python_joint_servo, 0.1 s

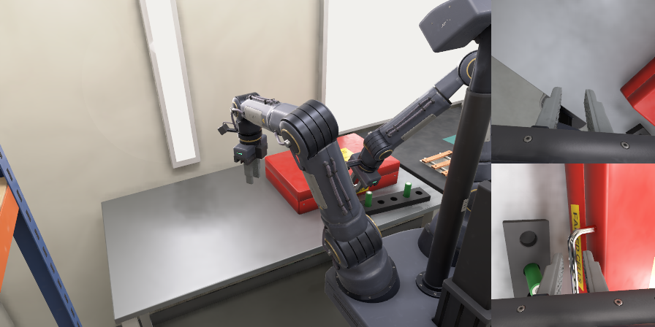R joints -41 24 2 127 -60 38 -1, 369 -29 85, 44 0 -90, 90 2 44, 24. L joints -2 2 -8 96 -20 80 34, 382 329 223, 0 0 -100, 58 -81 0, 28. Torso joints 453. Base. Camera -521 659 826, 82 -28 -50, -36 -93 -8
right.servo_j([-0.717, 0.414, 0.039, 2.219, -1.045, 0.672, -0.022])
right.gripper.move(0.024)
left.servo_j([-0.043, 0.042, -0.139, 1.682, -0.349, 1.394, 0.585])
left.gripper.move(0.028)
torso.move(0.453)
base.move(0.000, 0.000, 0.000)

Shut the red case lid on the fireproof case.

right.servo_j([-0.722, 0.379, 0.062, 2.213, -0.996, 0.711, -0.057])
